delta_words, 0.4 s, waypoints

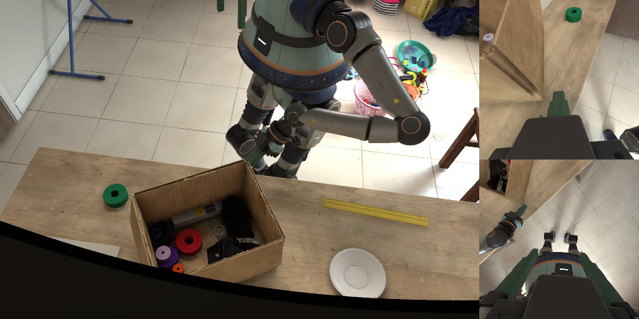R -14 609 895, 0 100 0, -60 0 80, 80. L 27 973 671, -60 77 -23, -36 -1 93, 0. Camera 1860, 1 81 58, 100 -1 0

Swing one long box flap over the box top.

R right 0 L right 4 down 8 away 1 tipaway 0 open 1
